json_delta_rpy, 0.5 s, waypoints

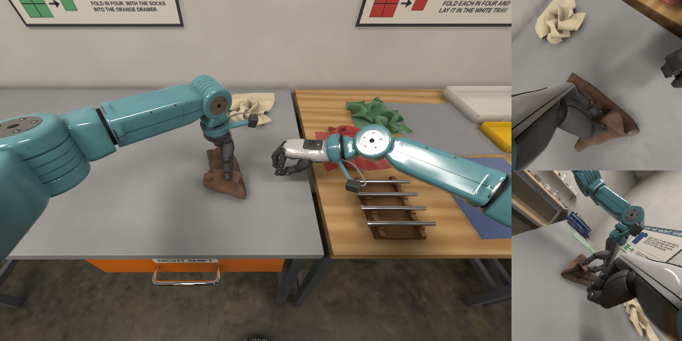R 537 -61 891, 13 42 -90, 27 86 44, 0, tips 14 40 124, 21 48 125, 5 49 124. L 550 76 863, -53 -5 -85, -84 -8 53, 2, tips 14 -34 125, 21 -50 126, 6 -53 125. Base. Head 0 49. Camera 164 0 1316, 66 0 -75, 0 -100 0

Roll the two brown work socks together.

{"right": {"position": {"x": 0.5, "y": 2.0, "z": -0.4}, "rotation": {"roll": 0.9, "pitch": -0.2, "yaw": 0.6}, "thumb": {"thumb_x": 1.0, "thumb_y": 3.3, "thumb_z": -1.3}, "index": {"index_x": 0.1, "index_y": 0.8, "index_z": -0.4}, "middle": {"middle_x": 0.2, "middle_y": -0.6, "middle_z": 0.1}}, "left": {"position": {"x": 3.6, "y": -0.1, "z": -3.8}, "rotation": {"roll": 0.0, "pitch": 1.5, "yaw": 0.5}, "grip": 0.00, "thumb": {"thumb_x": 7.0, "thumb_y": -42.6, "thumb_z": -23.0}, "index": {"index_x": -2.9, "index_y": 26.8, "index_z": -15.6}, "middle": {"middle_x": -1.7, "middle_y": 13.4, "middle_z": -7.5}}, "base": {"forward": -0.1, "left": 0.0, "turn_left": 0.0}}
